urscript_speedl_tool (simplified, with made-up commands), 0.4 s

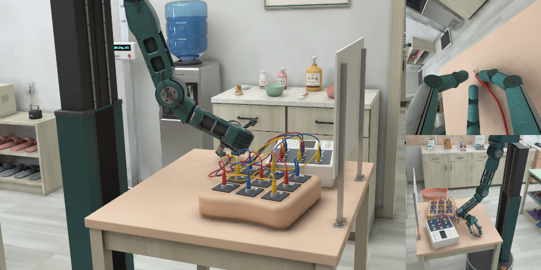R 72 522 1846, -12 65 75, 10 76 -64, 21, tips 0 -19 152, 17 10 152, -17 10 153. Base. Camera 552, -1 24 97, 100 4 0

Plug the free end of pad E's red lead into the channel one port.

speedl(in_tool([-0.001, 0.024, 0.020, 0.00, 0.00, 0.00]), a=5)
rq_move(217)
set_thumb([0.000, 0.000, 0.000])
set_index([0.000, 0.000, 0.000])
set_middle([0.000, 0.000, 0.000])
set_base([0.000, 0.000, 0.000])
